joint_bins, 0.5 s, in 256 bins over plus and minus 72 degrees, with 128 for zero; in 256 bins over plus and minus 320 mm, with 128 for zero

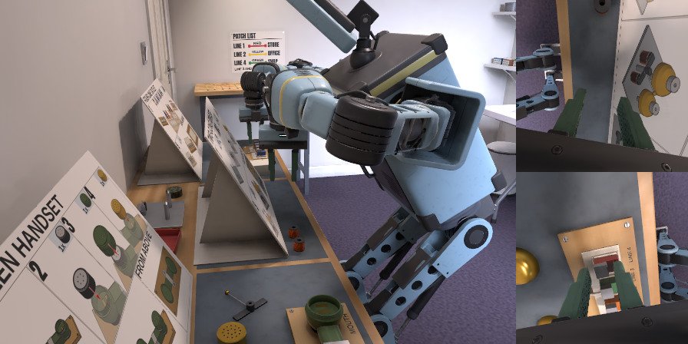R joints 134 77 -99 129 -85 91 -38, 389 -345 49, -1 0 -100, -100 1 1, 29. L joints 134 48 -88 130 103 -93 161, 385 179 104, 1 -1 -100, 98 -20 1, 40. Torso joints 350. Base. Camera 554 1111 460, -11 -93 -34, -99 13 -3

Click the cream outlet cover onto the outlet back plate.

131 123 133 127 135 133 124 143 128 128 128 128 128 128 128 93 128 128 128 128
